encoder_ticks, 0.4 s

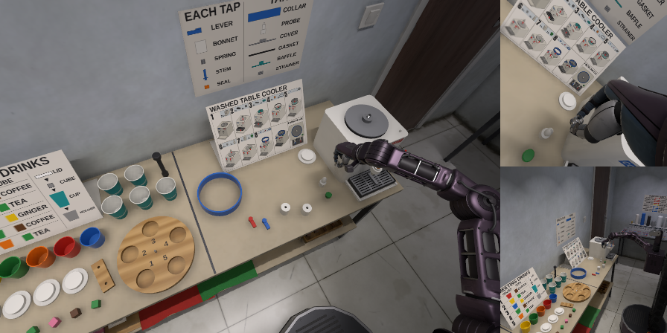R joints 109 39 -104 79 78 -64 47, 637 -186 216, 1 0 -100, 100 -5 1, 4, tips 14 26 105, 13 48 105, 6 37 55, -8 35 50, -18 34 45. Torso joints 554. Base. Camera 307 320 988, 48 -23 -85, -41 -91 2
3286,2490,869,2949,2934,1319,2588,4,14,26,105,13,48,105,6,37,55,-8,35,50,-18,34,45,554,0,0,2048

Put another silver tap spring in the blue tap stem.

3345,2624,939,2906,3085,1261,2245,0,14,34,103,15,41,104,5,37,55,-8,35,49,-18,34,46,554,0,0,2048
